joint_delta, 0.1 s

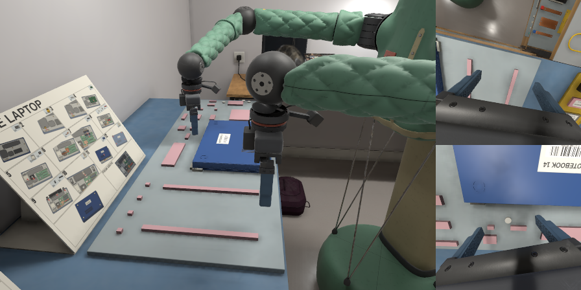R joints 96 34 -105 94 94 -77 -119, 833 -110 52, 0 0 -100, 4 100 0, 110. L joints 97 65 -96 106 -88 88 23, 742 419 133, 0 0 -100, 30 95 0, 110. Torso joints 642. Base. Camera 921 911 467, -15 -89 -44, -98 18 -1

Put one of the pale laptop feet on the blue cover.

R496499499499497502500460 B500500500
